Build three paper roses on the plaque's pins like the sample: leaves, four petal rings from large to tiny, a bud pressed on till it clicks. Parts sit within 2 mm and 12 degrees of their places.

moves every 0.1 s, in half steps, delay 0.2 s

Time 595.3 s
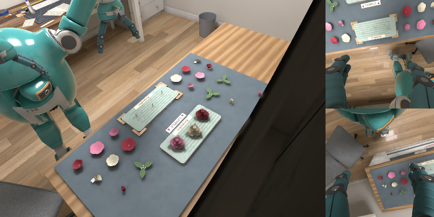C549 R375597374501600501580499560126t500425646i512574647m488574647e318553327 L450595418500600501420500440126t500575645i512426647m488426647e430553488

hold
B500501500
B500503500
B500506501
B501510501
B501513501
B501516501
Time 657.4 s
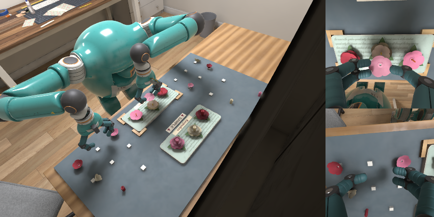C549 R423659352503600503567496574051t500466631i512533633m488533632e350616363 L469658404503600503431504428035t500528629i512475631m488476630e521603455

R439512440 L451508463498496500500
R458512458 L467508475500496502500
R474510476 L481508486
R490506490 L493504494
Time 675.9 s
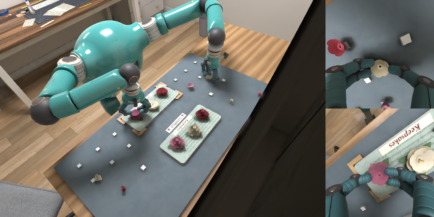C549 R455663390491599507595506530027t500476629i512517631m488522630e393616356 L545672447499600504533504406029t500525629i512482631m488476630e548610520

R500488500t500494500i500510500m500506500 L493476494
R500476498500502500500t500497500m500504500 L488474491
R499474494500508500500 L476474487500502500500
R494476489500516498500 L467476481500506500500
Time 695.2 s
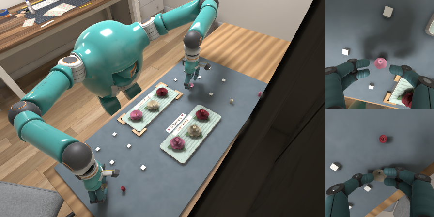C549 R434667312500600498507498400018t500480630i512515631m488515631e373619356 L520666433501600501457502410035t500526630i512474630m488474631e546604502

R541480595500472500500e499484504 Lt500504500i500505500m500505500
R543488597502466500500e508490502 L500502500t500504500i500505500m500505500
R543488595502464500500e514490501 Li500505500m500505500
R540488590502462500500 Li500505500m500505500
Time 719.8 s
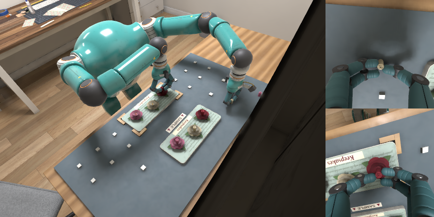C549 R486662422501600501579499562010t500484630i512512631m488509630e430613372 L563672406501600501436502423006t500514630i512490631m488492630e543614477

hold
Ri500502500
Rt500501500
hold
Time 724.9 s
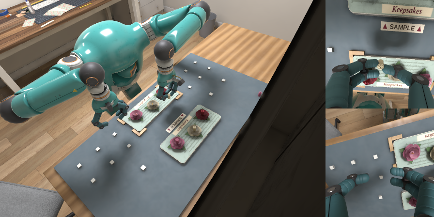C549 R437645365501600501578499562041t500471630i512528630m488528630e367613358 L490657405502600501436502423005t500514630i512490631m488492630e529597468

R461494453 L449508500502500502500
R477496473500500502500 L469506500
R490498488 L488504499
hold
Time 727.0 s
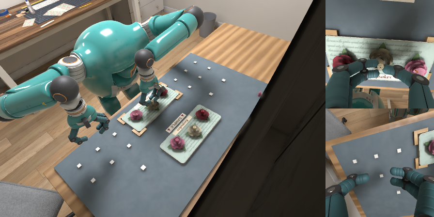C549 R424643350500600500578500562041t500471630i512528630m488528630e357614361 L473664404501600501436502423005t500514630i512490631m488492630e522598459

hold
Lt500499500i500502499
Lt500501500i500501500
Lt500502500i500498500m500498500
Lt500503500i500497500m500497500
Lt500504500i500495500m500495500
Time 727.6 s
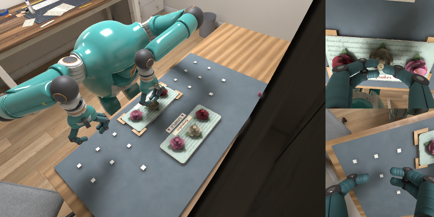C549 R424643350500600500578500562041t500471630i512528630m488528630e357614361 L473664404501600501436502423006t500514630i512490631m488492630e522598459

Lt500506500i500492500m500491501
Lt500504500m500491501
Lt500502499i500496499
hold
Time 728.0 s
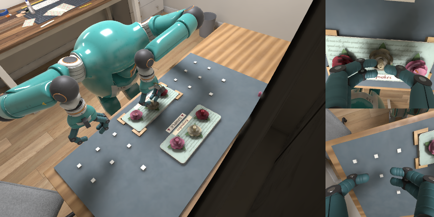C549 R424643350500600500578500562041t500471630i512528630m488528630e357614361 L473664404501600501436502423015t500518630i512485631m488488630e522598459

hold
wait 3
L500498500
L500494500
L500486500
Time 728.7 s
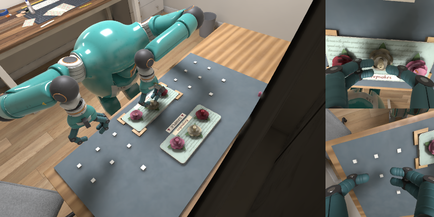C549 R424643350500600500578500562041t500471630i512528630m488528630e357614361 L473664404501600501436502423022t500520629i512481630m488481631e522598459

L500480500
L500476500
L500482500
hold
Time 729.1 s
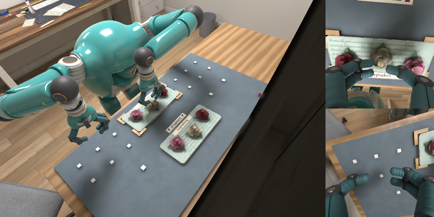C549 R424643350500600500578500562041t500471630i512528630m488528630e357614361 L473661404501600501436502423022t500520629i512481630m488481631e522597459

L500498500
hold
hold
L505500503
L511500506
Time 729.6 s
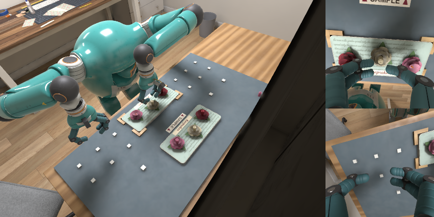C549 R424643350500600500578500562041t500471630i512528630m488528630e357614361 L473659404501600501436502423022t500520629i512481630m488481631e522596459

L514502509
L514506509
L509508506
L505512503
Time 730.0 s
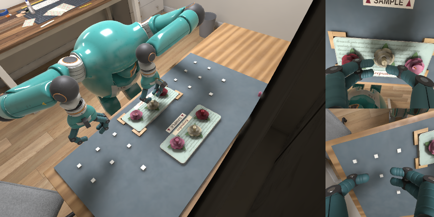C549 R424643350500600500578500562041t500471630i512528630m488528630e357614361 L476659405501600501436501423022t500520629i512481630m488481631e523596461

L502514500e500498502
L500514500e498498500
L498510500
L500510500
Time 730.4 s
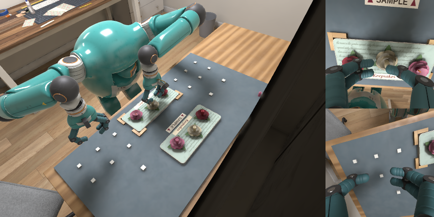C549 R424643350500600500578500562041t500471630i512528630m488528630e357614361 L477662406501600501436502423022t500520629i512481630m488481631e525597462

L500514502t500500501
L502514502
Lt500501503
L502512502
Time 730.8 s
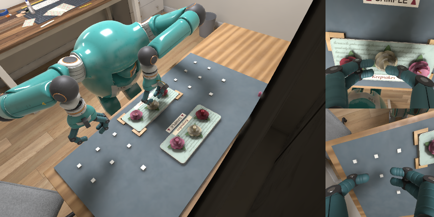C549 R424643350500600500578500562041t500471630i512528630m488528630e357614361 L476663405500600501436501423021t500519627i512481630m488481631e525597462

L502512502502500498500
Lt500502504
L501510504t500507504i500496500m500496500
L503500505t500508505
L505486503t500508505
L524472503t500507504
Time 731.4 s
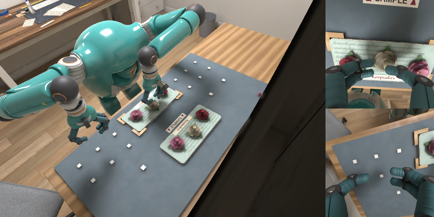C549 R424643350500600500578500562041t500471630i512528630m488528630e357614361 L476663405501600500436501423022t500519628i512481630m488481631e525597462

L548464504500500498500t500502500
L578474506498500498500t500498498
L599488506t500497497
L609500508498500498500
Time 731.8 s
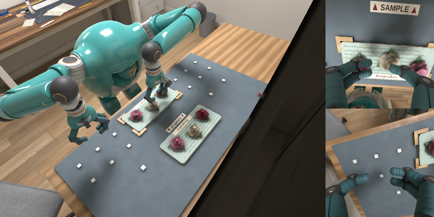C549 R424643349500600500578500562041t500471630i512528630m488528630e357614361 L480658406501600501436502423033t500527632i512477630m488477631e527596465

L609504508499500496500e535512548
L607506508497500495500e529510545
L607506508e528514543
L606506510499500496500e525516538
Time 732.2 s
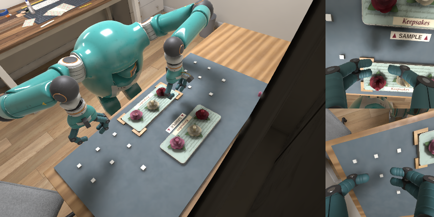C549 R424643350500600500578500562041t500471630i512528630m488528630e357614361 L504656408503600500436502423030t500525629i512477630m488477631e535598475

L607506508497500495500e521514535
L607506508497500495500
L609506508497500495500
L607506508497500495500
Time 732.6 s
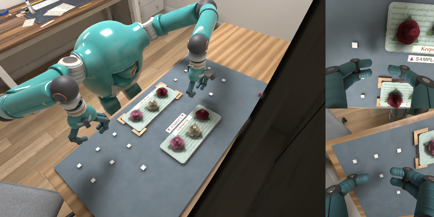C549 R424643350500600500578500562041t500471630i512528630m488528630e357614361 L527658410505600498436502423030t500525629i512477630m488477631e541601484

L607506508497500495500
L606506510497500495500
L606506510497500495500
L607506508
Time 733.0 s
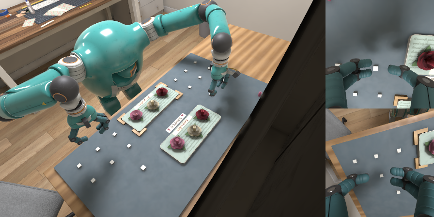C549 R424643350500600500578500562041t500471630i512528630m488528630e357614361 L551659411508600496436502423030t500525629i512477630m488477631e544606488

L607506506497500495500
L605508508
L605508508
L596510508499498496500
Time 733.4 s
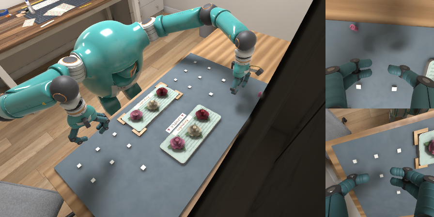C549 R424643350500600500578500562041t500471630i512528630m488528630e357614361 L574660413510599494436502423030t500525629i512477630m488477631e545610487

L581514505
L551520502498500498500
L522524501
L508514502498500498500
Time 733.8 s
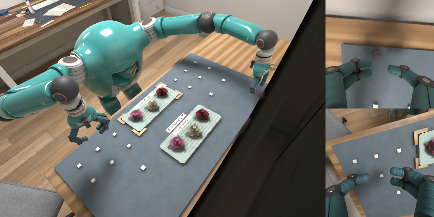C549 R424643350500600500578500562041t500471630i512528630m488528630e357614361 L595662415511599494437502423030t500525629i512477630m488477631e543615477

L502504500
hold
hold
L500510498t500495500i500505500m500505500
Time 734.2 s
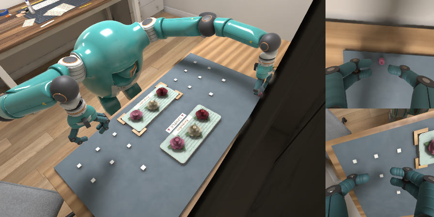C549 R424643350500600500578500562041t500471630i512528630m488528630e357614361 L598666415512599493436502423030t500525629i512477630m488477631e543617476

L500522498
L500528498i500505500m500505500
L500524498t500497500i500505500m500505500
L500516500t500498500i500505500m500505500
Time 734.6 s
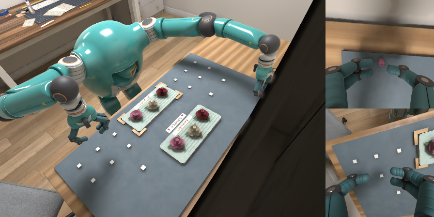C549 R424643350500600500578500562041t500471630i512528630m488528630e357614361 L598668415512599493436502423024t500521629i512480631m488480631e543618477

L500508500t500497500i500505500m500505500
Lt500497500i500505500m500505500
Lt500496500i500505500m500505500
Lt500496500i500505500m500505500
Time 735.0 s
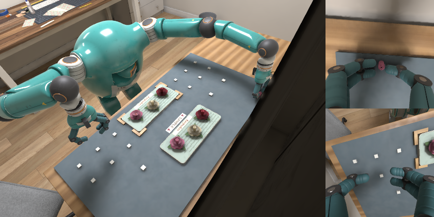C549 R424643350500600500578500562041t500471630i512528630m488528630e357614361 L598672415512599493436502423016t500518630i512485631m488486631e544620477

Lt500496500i500505500m500505500
Lt500501500i500501500m500506500
Lt500500499i500501499m500501499
Lt500499499
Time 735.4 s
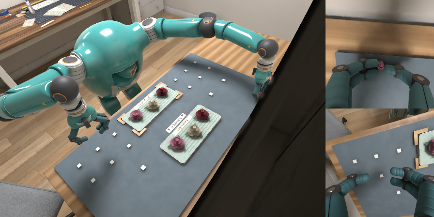C549 R424643350500600500578500562041t500471630i512528630m488528630e357614361 L598672414512599493436502423007t500515630i512490631m488491631e544620477

Lt500497499i500502499m500500499
hold
hold
L496488499i500503499
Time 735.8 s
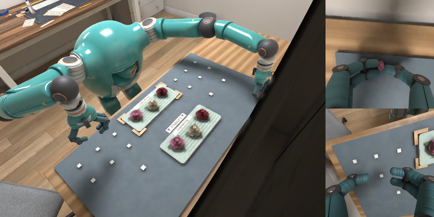C549 R424643350500600500578500562041t500471630i512528630m488528630e357614361 L598672414512599493436502423006t500515630i512490631m488493630e544620477

L488474498
L460462494e501464523
L431462490
L407470487
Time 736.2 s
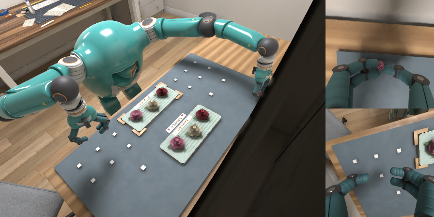C549 R424643350500600500578500562041t500471630i512528630m488528630e357614361 L597669414512599493436502423005t500514630i512490631m488494630e544618478

L393480482
L390484481
L388486480
L387486482
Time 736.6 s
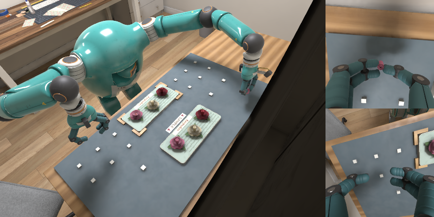C549 R424643350500600500578500562041t500471630i512528630m488528630e357614361 L578663411513599492436502423005t500514630i512490631m488494630e545610486

L389486483502500502500
L390486481
L388488480e482476478
L388488480e479474473
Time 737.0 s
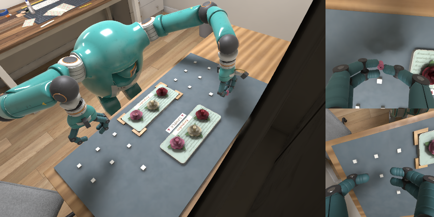C549 R424643350500600500578500562041t500471630i512528630m488528630e357614361 L557660408513599492436503423005t500514630i512490631m488494630e544606487

L390488481e476478466
L390490481e474482460
L388492480e470482457
L388494480e465480454
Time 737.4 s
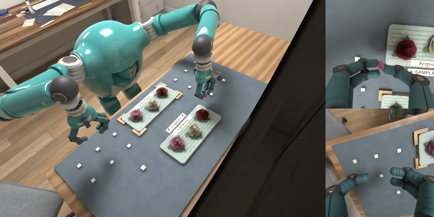C549 R424643350500600500578500562041t500471630i512528630m488528630e357614361 L533657404513599493436502423005t500514630i512490631m488494630e539601481

L388494480
L389494483
L390492481
L390496481
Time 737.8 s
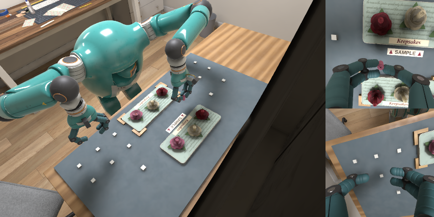C549 R424643350500600500578500562041t500471630i512528630m488528630e357614361 L506655399513599493437503423005t500514630i512490631m488494630e532597471

L388496480
L388500480e433486447
L391506483e429488450
L397516484e432498453
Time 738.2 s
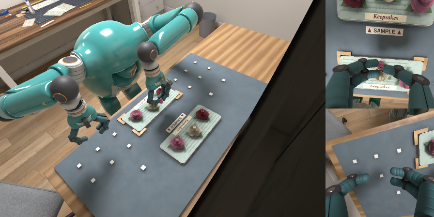C549 R424643350500600500578500562041t500471630i512528630m488528630e357614361 L484654396513599493436502423005t500514630i512490631m488494630e520594459

L411522485e441506459
L437520489e455506470
L461516492
L482508496
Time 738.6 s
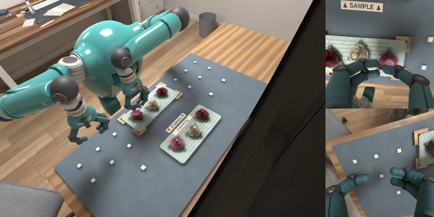C549 R424643350500600500578500562041t500471630i512528630m488528630e357614361 L459657392513599493437503423005t500514630i512490631m488494630e505593449

hold
hold
L504500499502500502500
L505502497
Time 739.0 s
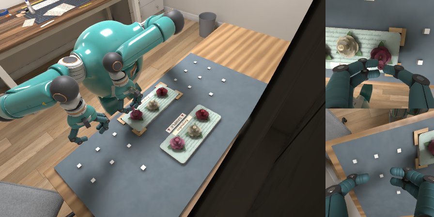C549 R424643350500600500578500562041t500471630i512528630m488528630e357614361 L454659391513599492436502423005t500514630i512490631m488494630e501594446

L507504495503500505500
L507508495503500505500
L507508495503500505500
L505508497501500504500
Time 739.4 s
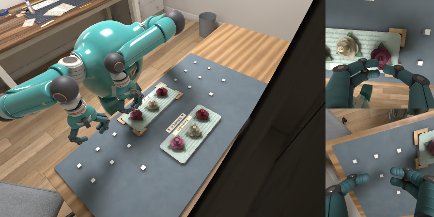C549 R424643350500600500578500562041t500471630i512528630m488528630e357614361 L455660390511599494436502423005t500514630i512490631m488494630e502595446

L502506498
L502508498
L500510500
L500510500
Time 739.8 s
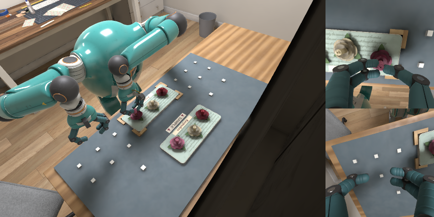C549 R424643350500600500578500562041t500471630i512528630m488528630e357614361 L456661390508600495436501423005t500514630i512490631m488494630e504597446

L500508500
L500506500
hold
hold
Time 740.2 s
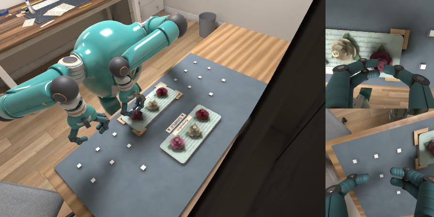C549 R424643350500600500578500562041t500471630i512528630m488528630e357614361 L456663390508600495436501423005t500514630i512490631m488494630e504598445

hold
Lt500499500i500502499
Lt500500499i500501500
Lt500502500i500498500m500498500
Lt500503500i500497500m500497500
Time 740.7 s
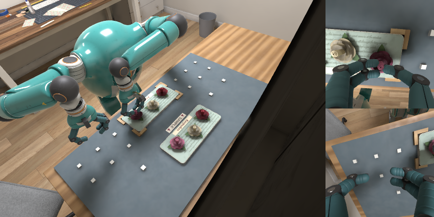C549 R424643350500600500578500562041t500471630i512528630m488528630e357614361 L456664390508600495436501423005t500514630i512490631m488494630e504598445

Lt500504500i500495500m500495500
Lt500507500i500492500m500489501
Lt500504500
Lt500502500
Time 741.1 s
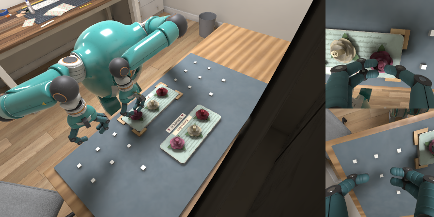C549 R424643350500600500578500562041t500471630i512528630m488528630e357614361 L456664390508600495436501423012t500518630i512487631m488490630e504598445

Lt500499500
hold
hold
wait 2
L500498500
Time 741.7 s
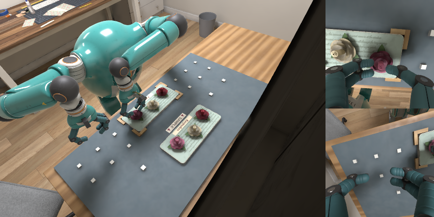C549 R424643350500600500578500562041t500471630i512528630m488528630e357614361 L456663390508600495436501423022t500520630i512481631m488482631e504598445

L500494500
L500486500
L500480500
L500476500
L500480500
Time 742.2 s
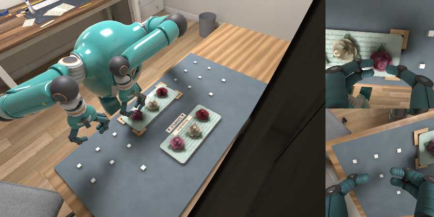C549 R424643350500600500578500562041t500471630i512528630m488528630e357614361 L456661390508600495436501423022t500520630i512481631m488482631e504597446

hold
hold
hold
L503500505
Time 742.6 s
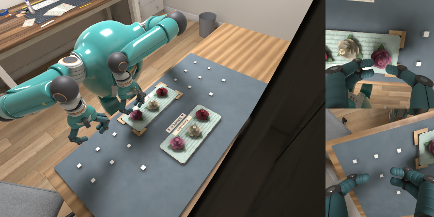C549 R424643350500600500578500562041t500471630i512528630m488528630e357614361 L456658390508600495436501423022t500520630i512481631m488482631e504596446

L509502508
L512504509
L511506508
L507510508
L503516505
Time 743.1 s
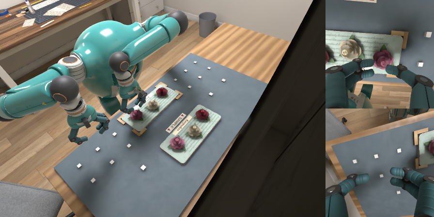C549 R424643350500600500578500562041t500471630i512528630m488528630e357614361 L457659391508600495436501423022t500520630i512481631m488482631e505596447

L502516500
L502514498
L500512500
L500514500
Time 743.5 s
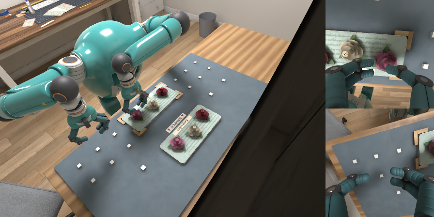C549 R424643350500600500578500562041t500471630i512528630m488528630e357614361 L459661392508600495436501423022t500520630i512481631m488482631e507597447

L502516500i500500499
L502516500t500502502
hold
Lt500503504
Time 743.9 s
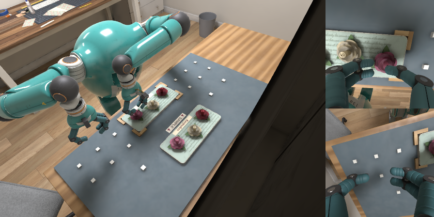C549 R424643350500600500578500562041t500471630i512528630m488528630e357614361 L458663392507600494436500423020t500518627i512481631m488482631e507597447

hold
Lt500504505
L504512503t500509505i500495500m500495499
L502500502t500515506i500491500m500490500
L505486505t500517506m500491500
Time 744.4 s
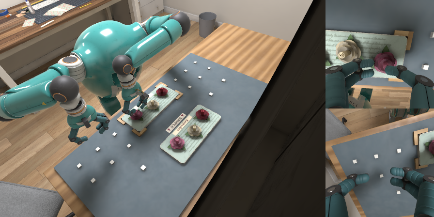C549 R424643350500600500578500562041t500471630i512528630m488528630e357614361 L458663391507600494436500423020t500519627i512481630m488482631e507598447

L515466515t500516505
L529452535502500500500t500508501
L551456560t500497498e550470555
L568472576502502502500t500494497e569478572
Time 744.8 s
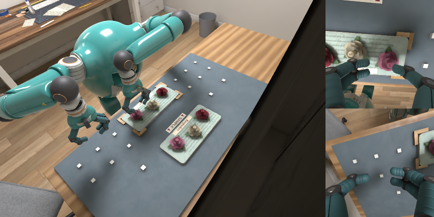C549 R424643349500600500578500562041t500471630i512528630m488528630e357614361 L461658394507600495436501423046t500535633i512473630m488473631e509596449

L575482583504500503500t500494498e575488581
L575486583504500503500e572498585
L575486583504500503500e567502590
L575486583503500505500e562508595
